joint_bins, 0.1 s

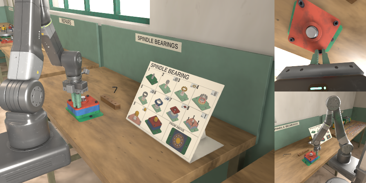R joints -45 30 122 0 28 13, 316 164 70, 0 0 -100, 52 -85 0, 12. Torso joints 536. Base. Camera -71 -929 576, 52 77 -37, 83 -56 -2

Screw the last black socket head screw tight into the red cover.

128 128 127 129 130 172 0 128 128 128 128
